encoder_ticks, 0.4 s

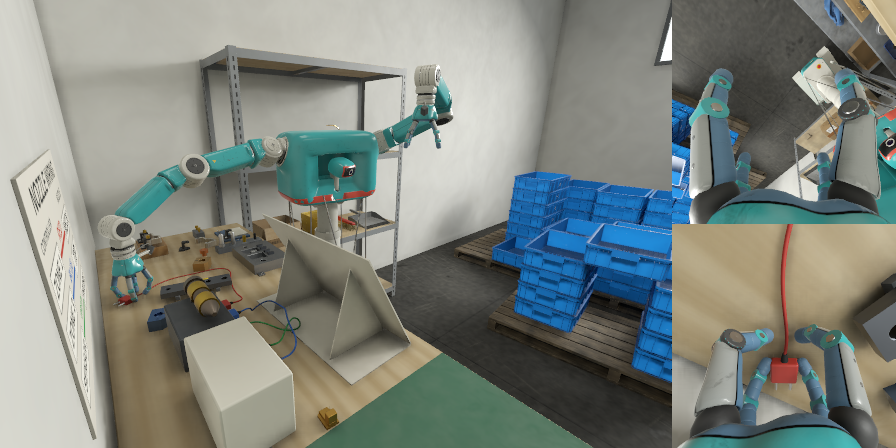R joints 38 82 -96 32 144 -63 -55, 249 -795 15, -4 4 -100, 100 -3 -4, 41, tips 0 -25 123, 25 0 123, 0 30 125, -29 0 125. L joints 108 44 -67 78 -70 108 -28, 466 130 433, 0 0 -100, 0 -100 0, 126, tips 0 73 123, 73 0 123, 0 -73 123, -73 0 123. Torso joints 533. Base. Camera 1312 -681 510, -83 46 -30, 49 87 -1
2482,2983,954,2416,3691,1336,1424,41,0,-25,123,25,0,123,0,30,125,-29,0,125,3279,2547,1290,2933,1257,3279,1730,126,0,73,123,73,0,123,0,-73,123,-73,0,123,533,0,0,2048

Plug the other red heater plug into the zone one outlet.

2517,3043,953,2491,3654,1326,1455,26,0,-24,124,25,0,123,0,15,120,-17,0,121,3279,2547,1290,2932,1257,3280,1730,126,0,73,123,73,0,123,0,-73,123,-73,0,123,533,0,0,2048
